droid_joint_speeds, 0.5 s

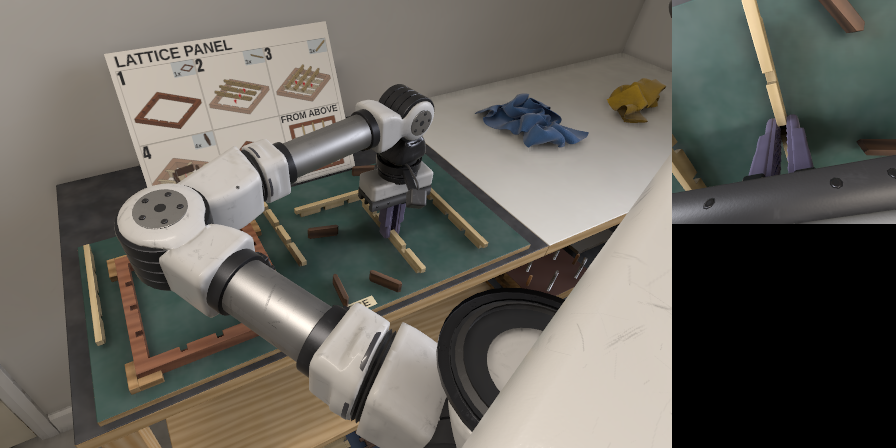R joints -17 95 84 118 83 93 100, 559 -287 37, 0 0 -100, 35 94 0, 8. Torso joints 583. Camera 233 204 567, 51 -55 -67, -72 -69 2

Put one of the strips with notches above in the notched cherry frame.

[-0.09, 0.09, -0.13, 0.01, -0.14, 0.08, -0.10, 1.00, 0.000]
